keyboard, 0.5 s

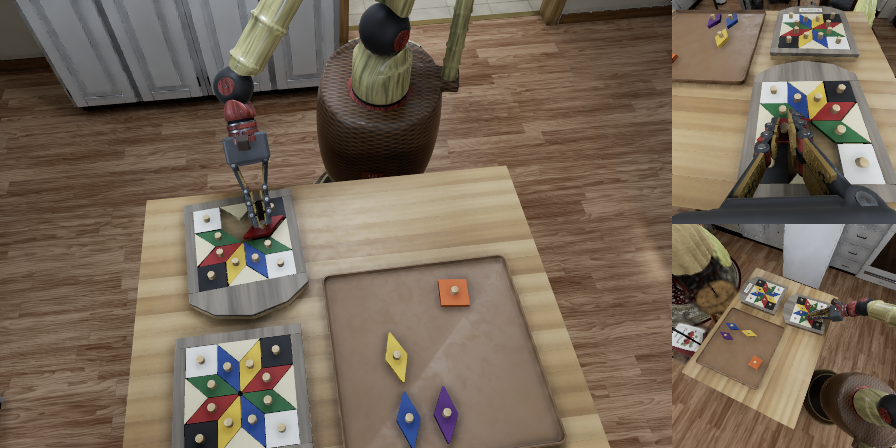R -173 955 634, 16 70 -69, -97 0 -23, 13. Base. Camera 1025, -1 84 54, 100 1 0

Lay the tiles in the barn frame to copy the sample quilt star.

> f10 x13
